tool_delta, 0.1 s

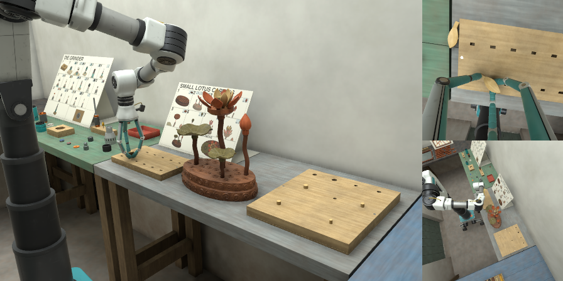R -332 502 1405, -1 100 3, 42 3 -91, 21, tips 0 -37 200, 6 4 200, -6 3 200. Base. Camera 543, -1 31 95, 100 4 0

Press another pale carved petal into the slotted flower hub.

R500498495500500500499t500500500i500500500m501500500
